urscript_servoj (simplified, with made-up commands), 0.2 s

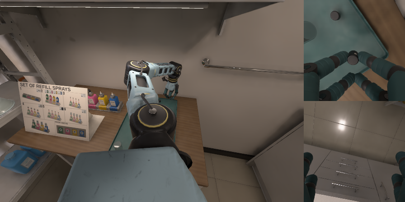R joints 123 31 -109 71 -63 99 128, 536 -188 354, 0 0 -100, 0 100 0, 112, tips 19 -66 131, 19 66 131, -19 66 131, -19 -66 131. L joints 91 105 -107 67 -83 74 -3, 238 715 80, 0 0 -100, 81 59 0, 10, tips 18 11 130, 19 -15 130, -19 -5 131, -19 6 131. Torso joints 720. Base. Head 86 41. Camera 59 86 608, 5 75 -66, 100 -7 0
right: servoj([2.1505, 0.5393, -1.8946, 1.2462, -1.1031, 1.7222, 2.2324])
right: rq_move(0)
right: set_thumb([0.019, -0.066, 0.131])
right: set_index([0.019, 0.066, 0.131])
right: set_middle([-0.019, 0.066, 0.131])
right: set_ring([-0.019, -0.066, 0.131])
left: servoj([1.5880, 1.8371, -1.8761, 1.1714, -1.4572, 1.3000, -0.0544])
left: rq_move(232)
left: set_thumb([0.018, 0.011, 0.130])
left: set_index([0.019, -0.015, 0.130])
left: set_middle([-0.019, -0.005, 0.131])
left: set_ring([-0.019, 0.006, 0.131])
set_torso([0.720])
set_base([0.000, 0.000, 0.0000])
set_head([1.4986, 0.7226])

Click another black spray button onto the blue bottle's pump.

right: servoj([2.1502, 0.5383, -1.8945, 1.2449, -1.1033, 1.7220, 2.2321])
left: servoj([1.5829, 1.8782, -1.6647, 1.2135, -1.5423, 1.4936, -0.0398])
left: rq_move(255)
left: set_thumb([0.018, 0.002, 0.127])
left: set_index([0.019, 0.000, 0.124])
left: set_middle([-0.019, 0.012, 0.123])
left: set_ring([-0.019, -0.011, 0.122])
set_base([0.000, 0.000, -0.0001])
set_head([1.4966, 0.7227])
